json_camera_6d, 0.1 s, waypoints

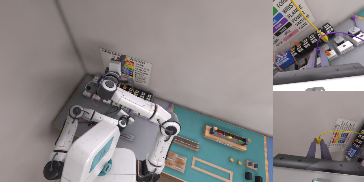R -68 -164 784, 18 -62 77, -9 76 64, 17. L -39 132 1257, 26 -41 87, 76 65 7, 13. Base. Camera 1274, 3 -51 -86
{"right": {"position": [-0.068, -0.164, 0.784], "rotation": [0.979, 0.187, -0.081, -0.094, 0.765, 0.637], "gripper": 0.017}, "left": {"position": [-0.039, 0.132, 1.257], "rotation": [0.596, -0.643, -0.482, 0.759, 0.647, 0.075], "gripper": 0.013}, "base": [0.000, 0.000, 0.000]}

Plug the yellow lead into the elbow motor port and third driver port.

{"right": {"position": [-0.068, -0.164, 0.784], "rotation": [0.979, 0.189, -0.077, -0.098, 0.768, 0.633], "gripper": 0.000}, "left": {"position": [-0.039, 0.141, 1.252], "rotation": [0.594, -0.643, -0.483, 0.759, 0.647, 0.073], "gripper": 0.000}, "base": [0.000, 0.000, 0.000]}
